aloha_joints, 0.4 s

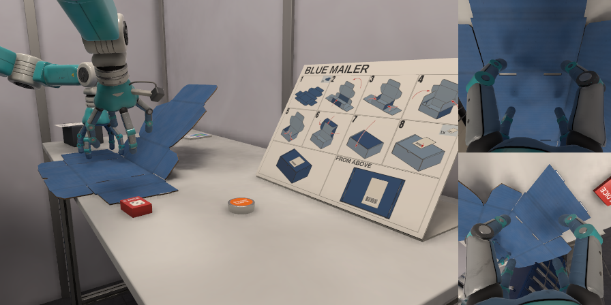R joints 76 63 -84 114 -95 50 66, 445 -169 124, 17 36 -92, -98 1 -18, 98, tips 0 -56 123, 56 0 123, 0 55 123, -58 0 123. L joints 59 33 -63 90 -113 90 111, 458 135 38, 0 1 -100, 68 73 1, 106, tips 0 60 123, 62 0 123, 0 -60 123, -62 0 123. Torso joints 520. Base. Camera 247 -930 244, 50 84 -21, 85 -52 -2
[1.037, 0.578, -1.106, 1.578, -1.976, 1.578, 1.942, 0.84, 0.000, 0.060, 0.123, 0.062, 0.000, 0.123, 0.000, -0.060, 0.123, -0.062, 0.000, 0.123, 1.333, 1.108, -1.471, 1.998, -1.664, 0.877, 1.151, 0.78, 0.000, -0.056, 0.123, 0.056, 0.000, 0.123, 0.000, 0.055, 0.123, -0.058, 0.000, 0.123, 0.520, 0.000, 0.000, 0.000]

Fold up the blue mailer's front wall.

[1.027, 0.609, -1.104, 1.523, -1.981, 1.539, 1.862, 0.59, 0.000, 0.044, 0.124, 0.038, 0.000, 0.123, 0.000, -0.036, 0.123, -0.038, 0.000, 0.123, 1.348, 1.004, -1.495, 2.194, -1.985, 1.031, 1.713, 0.70, 0.000, -0.053, 0.123, 0.049, 0.000, 0.123, 0.000, 0.049, 0.123, -0.050, 0.000, 0.123, 0.520, 0.000, 0.000, 0.000]
